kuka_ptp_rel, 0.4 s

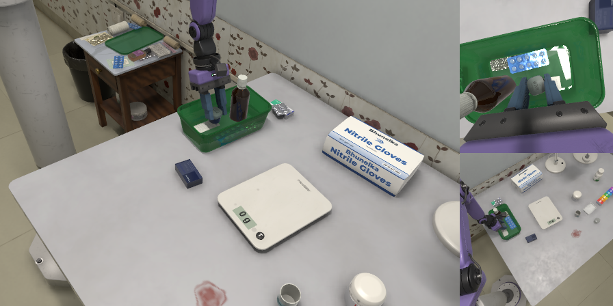R joints 13 -34 79 102 -111 22 4, 468 21 53, 23 -29 -93, -78 -62 0, 32. Camera 492 -782 680, 2 72 -69, 100 4 8

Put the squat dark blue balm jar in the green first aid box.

PTP_REL {A1 0.13, A2 -0.18, A3 3.07, A4 -2.80, A5 -0.59, A6 0.10, A7 0.69}
GRIP(22.5)
